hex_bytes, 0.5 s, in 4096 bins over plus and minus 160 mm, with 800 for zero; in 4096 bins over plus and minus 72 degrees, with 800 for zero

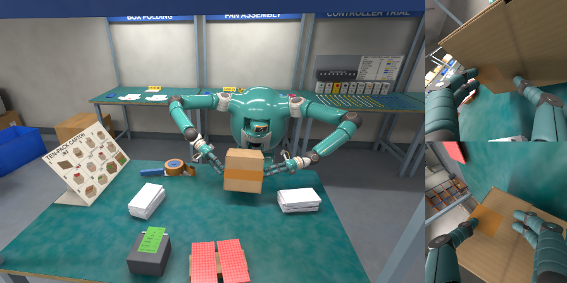R 35 619 892, 63 53 -57, -1 73 68, 60, tips 0 -40 146, 12 37 147, -12 36 147. L 247 625 859, -95 23 -21, 3 74 67, 60, tips 0 39 145, 12 -38 147, -12 -37 147. Base. Camera 765, -1 46 89, 100 1 0

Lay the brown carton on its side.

90C90F93F6DB7CE91587180081D7FD8008008008008198016899218957587DC680879800800800800800800800800800800800800
